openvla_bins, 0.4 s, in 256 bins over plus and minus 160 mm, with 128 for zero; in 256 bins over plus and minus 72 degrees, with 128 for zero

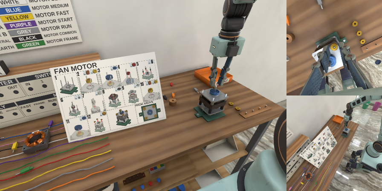R 319 -64 641, 6 81 59, 99 -11 5, 26. Base. Camera 489, -6 -81 -59

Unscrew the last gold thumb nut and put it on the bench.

129 135 133 128 130 130 13 128 128 128
